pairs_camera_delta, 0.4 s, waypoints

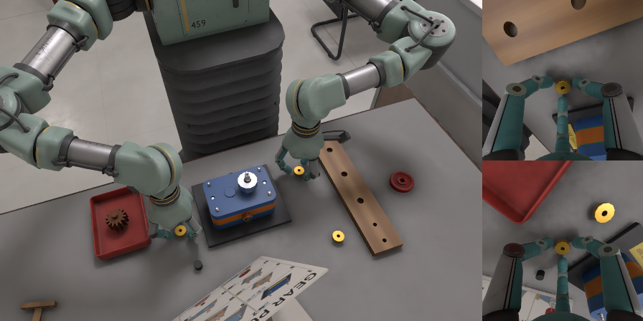R -139 154 812, 4 59 80, 84 -46 29, 36, tips 0 -26 147, 22 13 147, -23 13 147. L 145 19 895, 5 59 80, 49 69 -54, 37, tips 0 27 147, 23 -13 147, -22 -13 147. Base. Camera 763, -5 -59 -80

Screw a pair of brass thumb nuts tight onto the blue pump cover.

R: position x=+0 y=+5 z=+6 rotation rx=+0.2 ry=+0.1 rz=-0.1 grip=-11 thumb thumb_x=+0 thumb_y=+5 thumb_z=+0 index index_x=-4 index_y=-2 index_z=+0 middle middle_x=+5 middle_y=-3 middle_z=+0 | L: position x=+0 y=+5 z=+6 rotation rx=-0.1 ry=+0.0 rz=+0.0 grip=-13 thumb thumb_x=+0 thumb_y=-8 thumb_z=+0 index index_x=-6 index_y=+3 index_z=+0 middle middle_x=+6 middle_y=+3 middle_z=+0 | base forward=+0 left=+0 turn_left=+0.0
